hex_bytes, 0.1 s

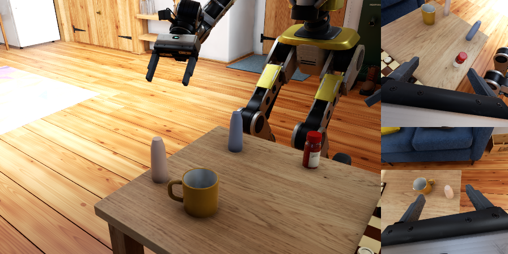R -66 271 838, -28 68 -67, -92 0 38, 92. L 423 320 717, -75 65 11, 16 2 99, 110. Camera 533, -1 44 90, 100 3 0

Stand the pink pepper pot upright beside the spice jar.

7757F98778008008002A377B804870800800800000
